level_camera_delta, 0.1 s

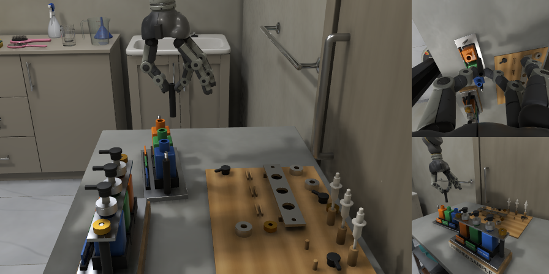R -85 316 996, 7 100 -2, 98 -7 -16, 9, tips 0 -16 175, 30 94 176, 0 16 177, -30 94 176. Camera 537, 0 42 91, 100 0 0

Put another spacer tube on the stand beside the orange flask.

R472500538501488501491t500513495i500500500m500480491r500500500
